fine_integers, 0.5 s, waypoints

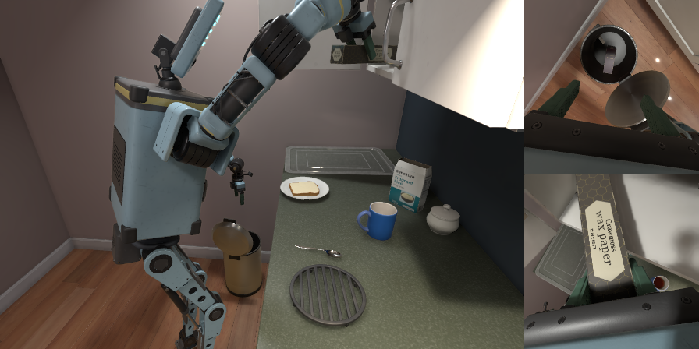R 564 -337 1439, 61 -2 -79, -4 -100 0, 50. L 432 311 667, 0 -1 -100, -18 -98 1, 96. Camera -198 -950 1475, 48 77 -42, 84 -54 -2
56389,-33748,143906,29592,-554,10126,5014,43242,31107,66655,31228,-2844,7,9557

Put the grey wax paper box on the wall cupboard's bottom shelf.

59446,-36208,142367,29585,-544,10162,4471,43237,31110,66669,31224,-2967,46,9557
